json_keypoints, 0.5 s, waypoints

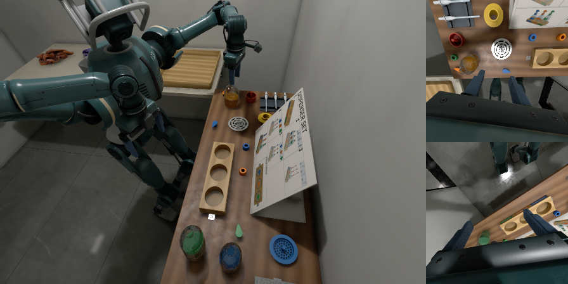R 290 -240 1132, 1 0 -100, 12 99 0, 110. L 402 208 1104, 0 0 -100, 0 -100 0, 52. Base. Camera 683 -545 1624, -31 57 -76, 90 42 -5
{"right": {"points": [288.9, -239.6, 1251.6, 281.9, -304.3, 1131.6, 297.9, -175.3, 1131.6]}, "left": {"points": [401.4, 208.9, 1223.9, 401.7, 172.2, 1104.1, 401.5, 244.7, 1103.8]}, "base": [0.0, 0.0, 0.000]}

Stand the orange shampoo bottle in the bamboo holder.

{"right": {"points": [289.6, -239.8, 1251.9, 282.3, -304.4, 1131.9, 298.2, -175.4, 1131.9]}, "left": {"points": [345.4, 320.5, 1167.2, 345.1, 284.0, 1047.3, 344.9, 356.5, 1047.2]}, "base": [-0.1, 0.0, 0.000]}
